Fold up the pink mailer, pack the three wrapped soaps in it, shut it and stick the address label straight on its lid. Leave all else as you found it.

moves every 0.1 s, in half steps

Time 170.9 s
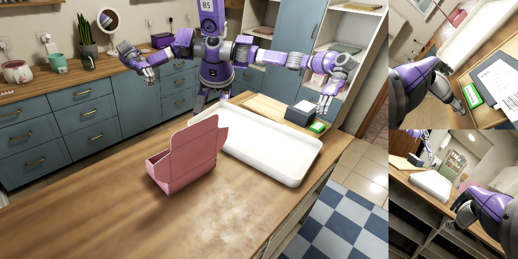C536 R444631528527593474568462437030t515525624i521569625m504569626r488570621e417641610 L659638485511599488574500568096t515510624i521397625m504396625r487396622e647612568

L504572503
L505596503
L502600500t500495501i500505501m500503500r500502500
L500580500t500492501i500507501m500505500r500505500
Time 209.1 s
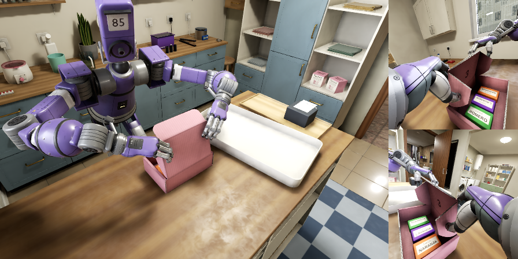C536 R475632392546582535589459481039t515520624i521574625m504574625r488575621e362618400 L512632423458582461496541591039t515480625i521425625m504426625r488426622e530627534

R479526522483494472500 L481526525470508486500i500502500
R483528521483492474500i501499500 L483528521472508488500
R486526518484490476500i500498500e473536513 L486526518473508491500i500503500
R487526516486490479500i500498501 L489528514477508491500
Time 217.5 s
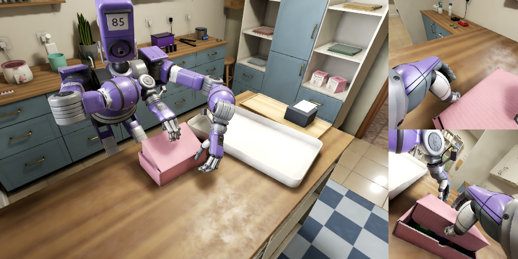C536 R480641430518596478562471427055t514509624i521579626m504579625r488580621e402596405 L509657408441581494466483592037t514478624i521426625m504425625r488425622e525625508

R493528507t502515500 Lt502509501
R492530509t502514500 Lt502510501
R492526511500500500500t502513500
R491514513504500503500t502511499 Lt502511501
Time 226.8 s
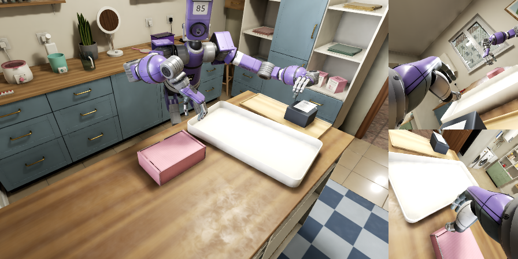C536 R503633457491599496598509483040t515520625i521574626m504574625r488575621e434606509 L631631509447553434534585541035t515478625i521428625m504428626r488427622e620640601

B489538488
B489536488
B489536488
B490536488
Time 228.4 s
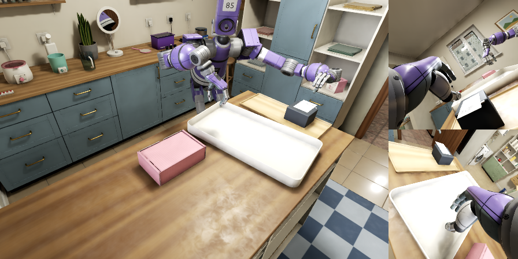C536 R529633489490599497595509472040t515520625i521574626m504574625r488575621e467606548 L663631525439553441538585537035t515478625i521428625m504428626r488427622e663640618

B495518494
B495516495
B496514495
B496513496
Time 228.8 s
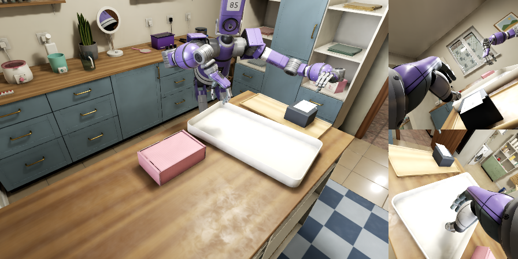C536 R533633493490599497595509470040t515520625i521574626m504574625r488575621e472606553 L668631526438553442539585536035t515478625i521428625m504428626r488427622e669640619

B497511496
B497509497
B498507498
B498506498
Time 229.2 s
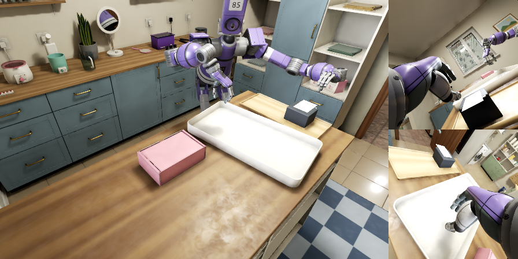C536 R535633495490599498595509469040t515520625i521574626m504574625r488575621e475606556 L670631527438553443539585536035t515478625i521428625m504428626r488427622e672640620

hold
B499502500
hold
hold
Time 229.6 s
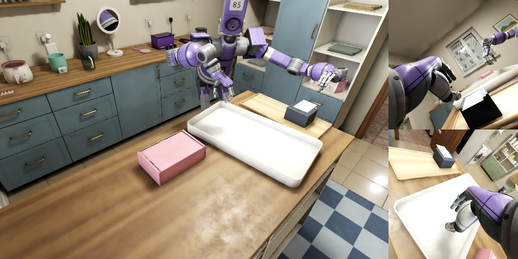C536 R536633496490599498595509469040t515520625i521574626m504574625r488575621e476606557 L671631528438553443539585536035t515478625i521428625m504428626r488427622e673640621

hold
hold
L498528500
L496558499
L495570497500502500500
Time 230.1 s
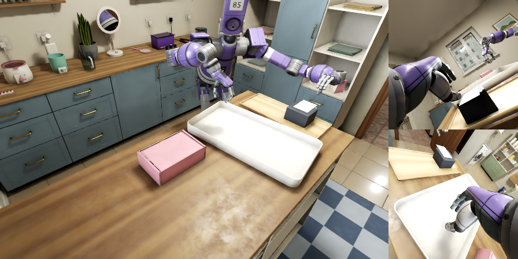C536 R536633496490599498595509469040t515520625i521574626m504574625r488575621e476606557 L670637528438553443539585536035t515478625i521428625m504428626r488427622e672642621

L491566494e480532486
L479556483e479530483
L467538471
L466520469
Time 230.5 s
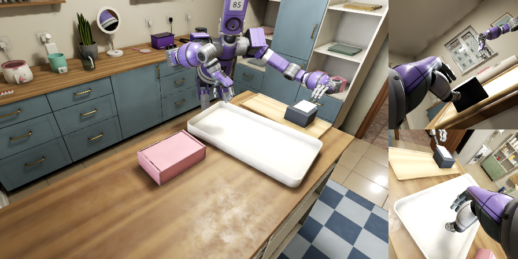C536 R536633496490599498595509469040t515520625i521574626m504574625r488575621e476606557 L666649524437553443539585536035t515478625i521428625m504428626r488427622e668648618

L469506473t500496500i500502500m500504500r500503500
L478500479t500494500i500505500m500506500r500505500
L483500484m500506500r500505500
L490498490t500495500i500505500m500506500r500505500
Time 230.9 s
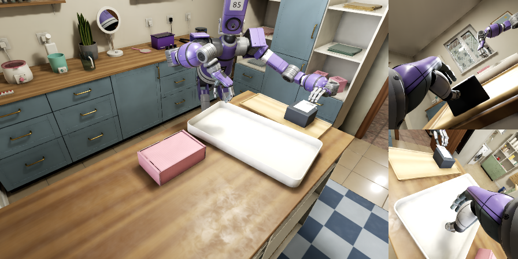C536 R536633496490599498595509469040t515520625i521574626m504574625r488575621e476606557 L661650520437553443540585536026t515473625i521432625m504433626r488431622e666649615

Lt500495500i500505500m500506500r500505500
Lt500495500i500505500m500506500r500505500
Lt499495500i500505500m500506500r500505500
Lt499495500i500505500m500506500r500505500
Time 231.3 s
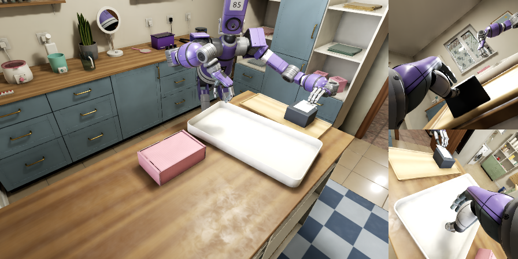C536 R536633496490599498595509469040t515520625i521574626m504574625r488575621e476606557 L660649519437553443540585536014t515467625i521438625m504440626r488437622e666649615

Lt500495500i500505500m500506500r500505500
Lt500495500i500505500m500506500r500505500
Lt500494500i500505500m500506499r500505500
Lt500494500i500505500m500502499r500505500
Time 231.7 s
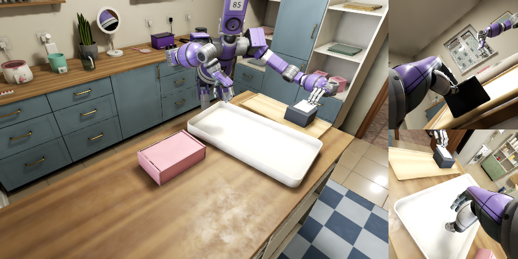C536 R536633496490599498595509469040t515520625i521574626m504574625r488575621e476606557 L660649519437553443540585536003t515463625i521444626m504446627r488443622e666649615

L500502500t500494499i500505500r500505500
Lt501493498i500502499m500505498r500507500
Lt501488495i500506497m501507497
L498500500498502498500t502481492i499509495m501509496r500503499
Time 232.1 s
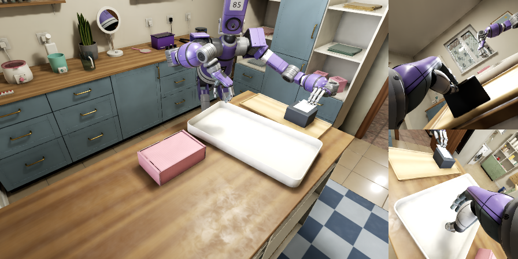C536 R536633496490599498595509469040t515520625i521574626m504574625r488575621e476606557 L660649519437553443540585535001t515461625i521446625m504446626r487449623e666649615

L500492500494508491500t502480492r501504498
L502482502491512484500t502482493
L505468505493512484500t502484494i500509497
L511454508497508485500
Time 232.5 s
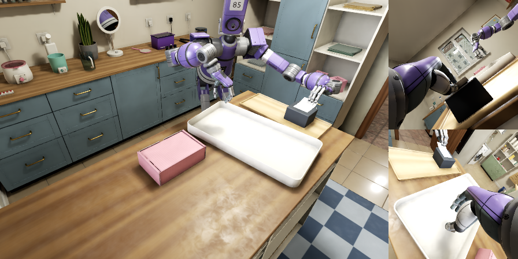C536 R536633496490599498595509469040t515520625i521574626m504574625r488575621e476606557 L660646519438555445549583527000t515457624i521446625m504447626r488451621e666645611

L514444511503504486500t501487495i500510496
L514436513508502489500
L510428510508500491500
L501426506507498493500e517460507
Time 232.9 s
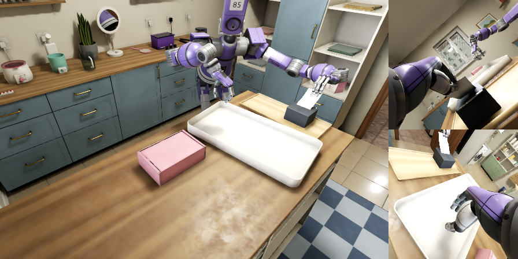C536 R536633496490599498595509469040t515520625i521574626m504574625r488575621e476606557 L664632522442563448557577529000t515457624i522447625m504447626r488452621e669637611

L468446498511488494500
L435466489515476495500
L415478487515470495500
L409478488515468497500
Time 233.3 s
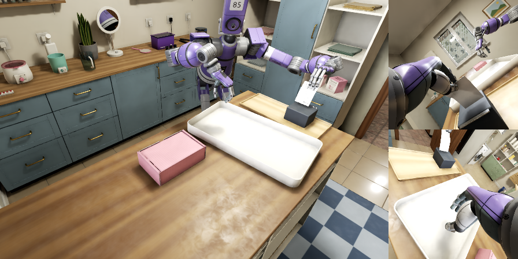C536 R536633496490599498595509469040t515520625i521574626m504574625r488575621e476606557 L652624520453571447555570546000t515457624i522447625m504447626r488452621e674636619

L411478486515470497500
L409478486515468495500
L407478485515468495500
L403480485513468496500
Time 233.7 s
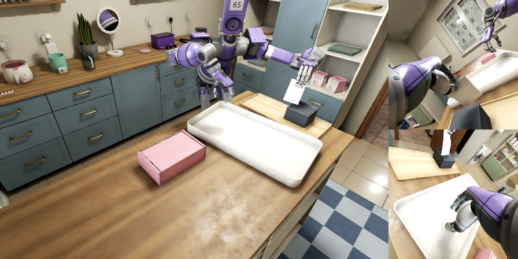C536 R536633496490599498595509469040t515520625i521574626m504574625r488575621e476606557 L634620517469579447544561565000t515457624i522447625m504447626r488452621e676630621

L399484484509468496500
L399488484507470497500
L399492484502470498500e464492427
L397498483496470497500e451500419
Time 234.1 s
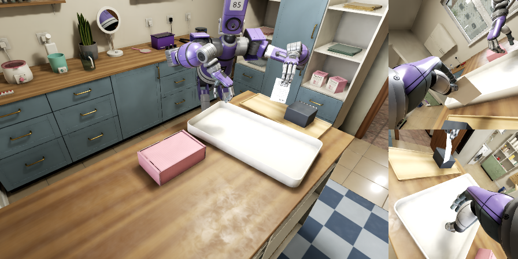C536 R536633496490599498595509469040t515520625i521574626m504574625r488575621e476606557 L612617514483583446530556577000t515457624i522447625m504447626r488452621e671627609

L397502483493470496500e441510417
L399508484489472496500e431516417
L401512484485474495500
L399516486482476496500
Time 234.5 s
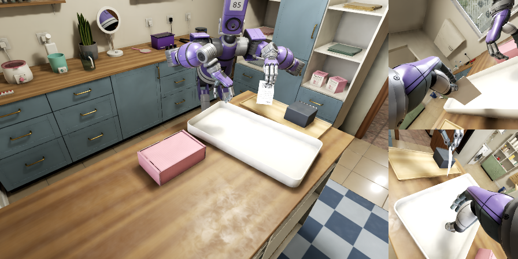C536 R536633496490599498595509469040t515520625i521574626m504574625r488575621e476606557 L591619511497579438516561577000t515457624i522447625m504447626r488452621e656629591

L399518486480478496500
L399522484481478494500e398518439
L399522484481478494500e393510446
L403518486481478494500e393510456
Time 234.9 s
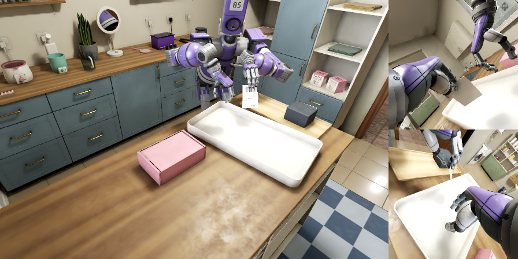C536 R536633496490599498595509469040t515520625i521574626m504574625r488575621e476606557 L569623507511569429505571570000t515457624i522447625m504447626r488452621e634634578

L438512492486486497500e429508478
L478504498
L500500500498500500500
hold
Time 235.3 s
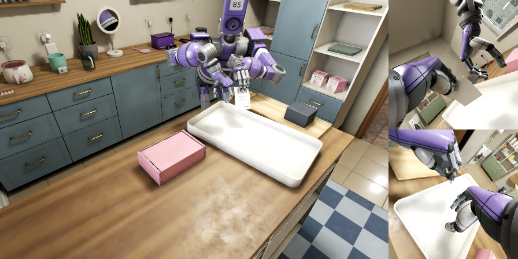C536 R536633496490599498595509469040t515520625i521574626m504574625r488575621e476606557 L561624506516564425502576565000t515457624i522447625m504447626r488452621e625635575

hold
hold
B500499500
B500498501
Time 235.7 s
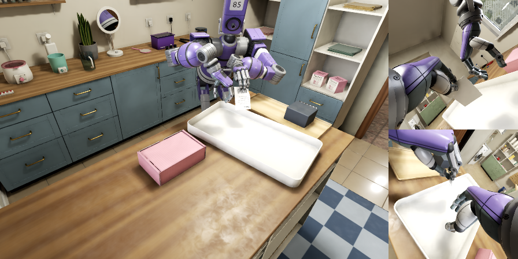C536 R536633496490599498595509469040t515520625i521574626m504574625r488575621e476606557 L561624506516564425502576565000t515457624i522447625m504447626r488452621e625635575

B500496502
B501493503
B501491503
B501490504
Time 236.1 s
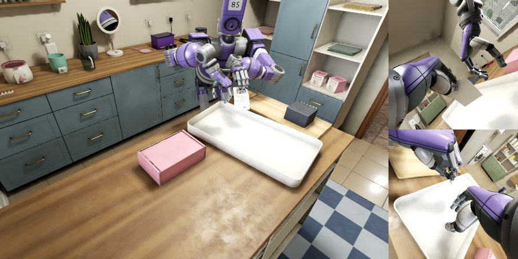C536 R534633494490599497595509470040t515520625i521574626m504574625r488575621e474606556 L560624505517564425502576565000t515457624i522447625m504447626r488452621e623635575

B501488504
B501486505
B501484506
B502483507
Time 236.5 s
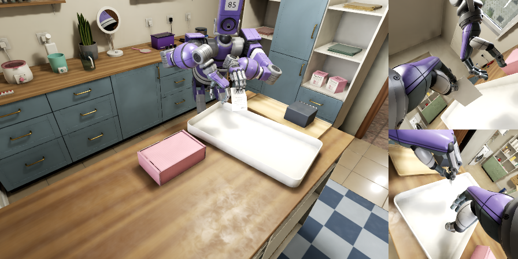C536 R531633492490599497595509471040t515520625i521574626m504574625r488575621e470606553 L556624503518564425501576565000t515457624i522447625m504447626r488452621e619635574

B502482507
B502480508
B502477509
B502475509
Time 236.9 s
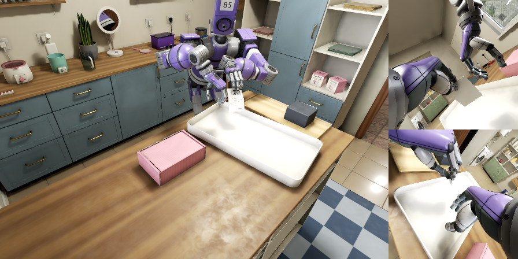C536 R527633489490599497596509474040t515520625i521574626m504574625r488575621e464606548 L551624501520564426499576565000t515457624i522447625m504447626r488452621e612635573

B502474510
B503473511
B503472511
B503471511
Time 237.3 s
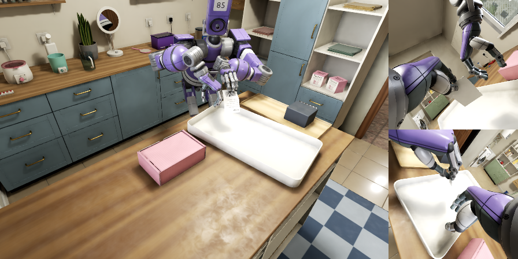C536 R521633485490599497597509477040t515520625i521574626m504574625r488575621e456606542 L545624497522564427497576565000t515457624i522447625m504447626r488452621e604635571

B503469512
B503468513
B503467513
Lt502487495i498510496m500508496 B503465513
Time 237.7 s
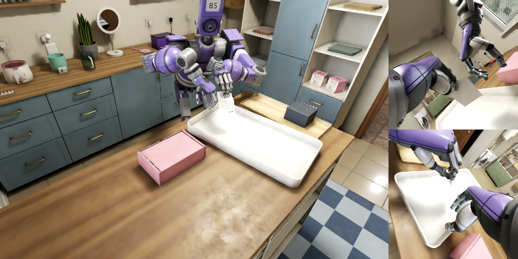C536 R514633479490599496598509481040t515520625i521574626m504574625r488575621e448606534 L538624492525564428494576565000t515457624i522447625m504447626r488452621e594635569

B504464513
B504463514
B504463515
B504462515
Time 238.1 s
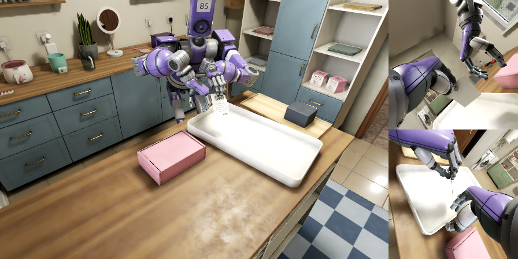C536 R507633472491599496598509485040t515520625i521574626m504574625r488575621e438606524 L530624487528564429492576565000t515458624i520446625m503449625r488452621e583635565

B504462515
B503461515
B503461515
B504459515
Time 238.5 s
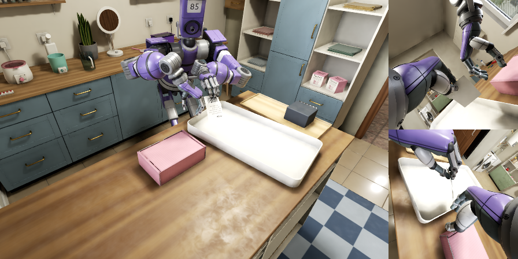C536 R499632465491599495599509489040t515520625i521574626m504574625r488575621e428606514 L521624481531564430489576564000t515458624i520446625m503449625r488452621e571635562

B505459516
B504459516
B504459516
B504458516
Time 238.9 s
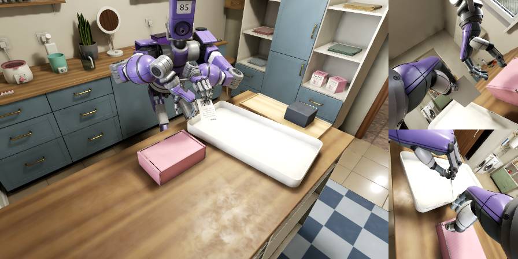C536 R491632457491599495599509494040t515520625i521574626m504574625r488575621e418606502 L513624474535564432486576564000t515458624i520446625m503449625r488452621e559635557

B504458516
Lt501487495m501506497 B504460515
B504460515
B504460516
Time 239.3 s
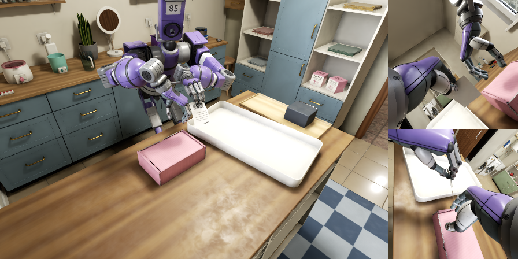C536 R484633449491599495600509499040t515520625i521574626m504574625r488575621e409606490 L505624466538564433483576563000t515458624i520446625m503449625r488452621e546635551

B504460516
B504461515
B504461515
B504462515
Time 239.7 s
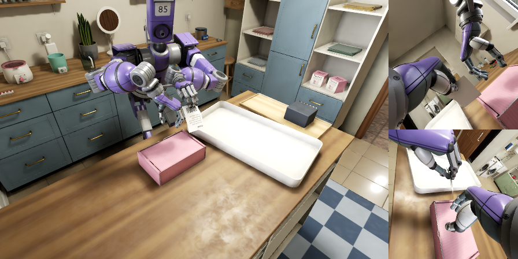C536 R477633440492599494600509504040t515520625i521574626m504574625r488575621e400606478 L498624458541564435480576562000t515458624i520446625m503449625r488452621e535635546

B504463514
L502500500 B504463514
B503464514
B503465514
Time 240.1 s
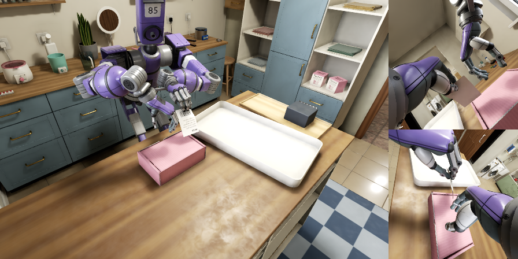C536 R472633432492599494599509508040t515520625i521574626m504574625r488575621e393606467 L491624451544564437477576561000t515458624i520446625m503449625r488452621e525635540

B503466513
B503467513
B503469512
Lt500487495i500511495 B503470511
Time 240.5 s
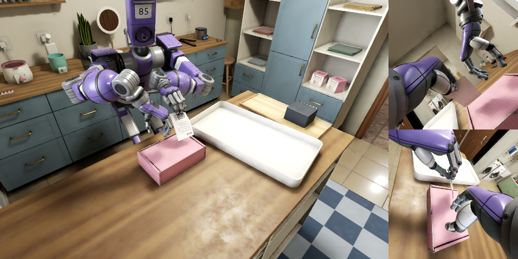C536 R467633425492599494599509512040t515520625i521574626m504574625r488575621e387606456 L486624445546564439475576560000t515458624i520446625m503449625r488452621e515635535

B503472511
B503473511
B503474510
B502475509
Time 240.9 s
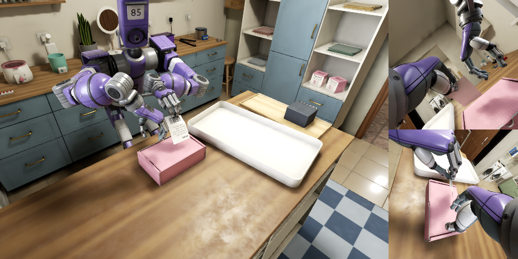C536 R463633418492599493599509515040t515520625i521574626m504574625r488575621e382606447 L481624439548564440473576559000t515458624i521447625m503448625r488452621e508635530

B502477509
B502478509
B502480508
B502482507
